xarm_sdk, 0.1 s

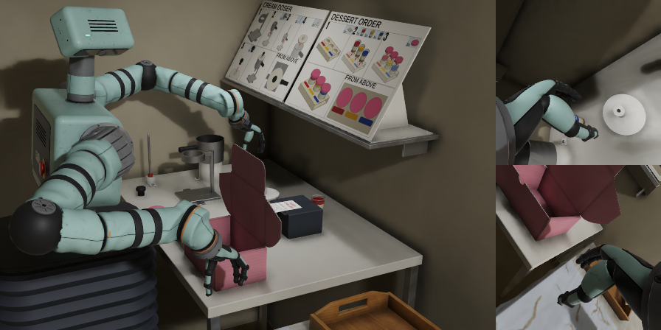R 223 -410 88, 0 0 -100, 97 23 0, 64, tips 12 1 105, 18 77 105, 3 77 105. L 614 223 146, 0 0 -100, -93 -36 0, 60, tips 12 -3 105, 18 -75 106, 3 -76 105. Base. Camera -258 -1478 765, 42 84 -33, 89 -45 1
right.set_servo_cartesian([223.2, -409.8, 88.4, -179.7, -0.1, 103.2])
right.set_gripper_position(674)
right.move_thumb(12.5, 0.7, 104.5)
right.move_index(18.0, 77.1, 105.4)
right.move_middle(3.5, 77.4, 105.0)
left.set_servo_cartesian([613.7, 223.1, 146.0, 179.9, -0.1, -68.8])
left.set_gripper_position(632)
left.move_thumb(12.4, -3.0, 104.6)
left.move_index(17.7, -75.4, 105.8)
left.move_middle(3.5, -75.8, 105.3)
base.move(0.0, 0.0, 0.0)

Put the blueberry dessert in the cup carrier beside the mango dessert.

right.set_servo_cartesian([223.1, -409.9, 88.1, -179.8, 0.0, 103.2])
right.set_gripper_position(671)
right.move_thumb(12.5, 1.5, 104.5)
right.move_index(18.0, 77.3, 105.4)
right.move_middle(3.4, 77.2, 105.0)
left.set_servo_cartesian([628.1, 270.2, 134.5, 179.8, -0.1, -65.3])
left.set_gripper_position(633)
left.move_thumb(12.3, -2.7, 104.2)
left.move_index(17.7, -75.6, 105.7)
left.move_middle(3.5, -76.0, 105.3)
